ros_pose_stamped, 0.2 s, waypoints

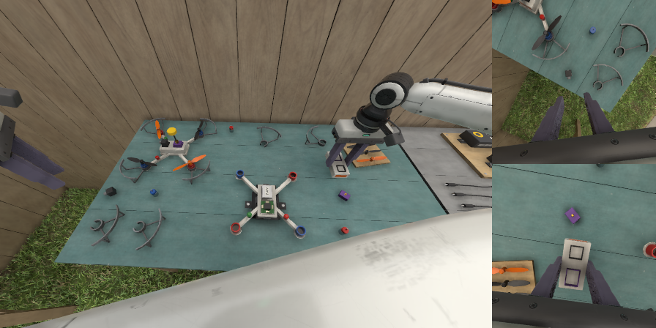R 401 -401 63, 0 0 -100, 26 97 0, 47. L 467 402 162, 0 0 -100, -92 -39 0, 42. Base. Camera 142 -17 514, 58 -14 -80, -23 -97 0
right_pose: {position: {x: 0.4006, y: -0.4012, z: 0.0630}, orientation: {x: 0.130, y: 0.992, z: -0.001, w: 0.001}}
right_gripper: {position: 0.0475}
left_pose: {position: {x: 0.4673, y: 0.4024, z: 0.1618}, orientation: {x: 0.833, y: -0.554, z: 0.001, w: 0.001}}
left_gripper: {position: 0.0416}
base: {forward: 0.0000, left: 0.0000, turn_left: 0.000}

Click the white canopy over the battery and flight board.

right_pose: {position: {x: 0.3879, y: -0.3486, z: 0.0829}, orientation: {x: 0.134, y: 0.991, z: -0.001, w: 0.000}}
right_gripper: {position: 0.0368}
left_pose: {position: {x: 0.4674, y: 0.4025, z: 0.1617}, orientation: {x: 0.833, y: -0.554, z: 0.001, w: 0.001}}
base: {forward: -0.0001, left: 0.0000, turn_left: 0.000}
